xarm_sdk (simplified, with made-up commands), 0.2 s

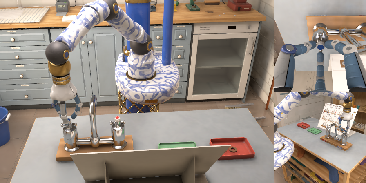R 541 -305 1004, 1 0 -100, 50 86 0, 24, tips 0 -19 145, 17 10 146, -18 11 146. Base. Camera 1412 -102 1616, -86 5 -51, 6 100 -1
arm.set_servo_cartesian([540.6, -305.0, 1003.6, 179.9, 0.4, 149.8])
arm.set_gripper_position(145)
arm.move_thumb(0.0, -19.4, 145.3)
arm.move_index(16.9, 10.2, 145.7)
arm.move_middle(-18.3, 10.9, 145.7)
base.move(0.0, 0.0, 0.0)

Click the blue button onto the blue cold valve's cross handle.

arm.set_servo_cartesian([536.7, -304.0, 1027.3, 179.9, 0.4, 149.9])
arm.set_gripper_position(327)
arm.move_thumb(0.0, -37.4, 146.3)
arm.move_index(32.9, 19.2, 146.7)
arm.move_middle(-33.3, 18.9, 146.7)
